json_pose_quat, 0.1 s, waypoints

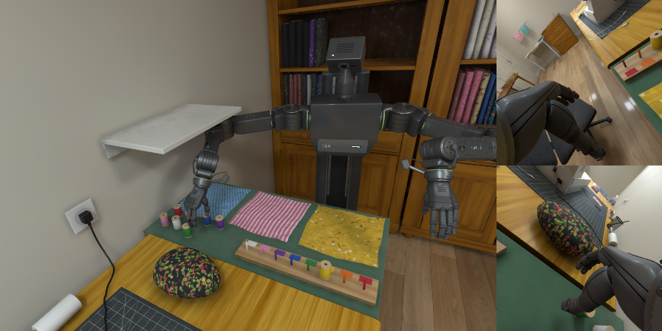R 553 -465 100, 0 1 -100, 96 -26 0, 54, tips 13 6 104, 19 72 105, 5 73 105, -9 34 55, -18 33 50. L 522 224 158, 0 0 -100, -100 0 0, 81, tips 13 10 103, 18 -89 104, 3 -90 105, -11 -90 102, -24 -88 86. Base. Camera 1212 -50 673, -85 -29 -45, -28 96 -9
{"right": {"position": [0.553, -0.465, 0.100], "rotation": [0.003, -0.795, -0.607, -0.002], "gripper": 0.054, "thumb": [0.013, 0.006, 0.104], "index": [0.019, 0.072, 0.105], "middle": [0.005, 0.073, 0.105], "ring": [-0.009, 0.034, 0.055], "little": [-0.018, 0.033, 0.050]}, "left": {"position": [0.522, 0.224, 0.158], "rotation": [0.001, 0.707, -0.707, -0.001], "gripper": 0.081, "thumb": [0.013, 0.010, 0.103], "index": [0.018, -0.089, 0.104], "middle": [0.003, -0.090, 0.105], "ring": [-0.011, -0.090, 0.102], "little": [-0.024, -0.088, 0.086]}, "base": [0.000, 0.000, 0.000]}

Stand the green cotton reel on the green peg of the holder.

{"right": {"position": [0.538, -0.537, 0.094], "rotation": [0.002, -0.799, -0.601, -0.002], "ring": [-0.009, 0.034, 0.054], "little": [-0.017, 0.033, 0.050]}, "left": {"rotation": [0.000, 0.707, -0.707, -0.001]}, "base": [0.000, 0.000, 0.001]}
